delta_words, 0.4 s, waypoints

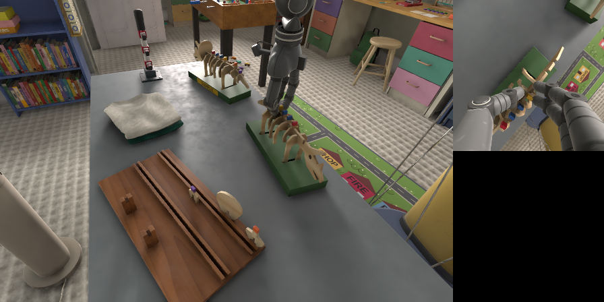R 149 359 589, 5 99 11, 55 -11 83, 15, tips 0 -20 176, 15 18 178, -15 18 178. Camera 500, 1 67 74, 100 -2 0

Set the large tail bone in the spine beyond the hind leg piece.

R left 3 up 25 near 11 tipaway 0 open 4t500498500i500502500m500502500
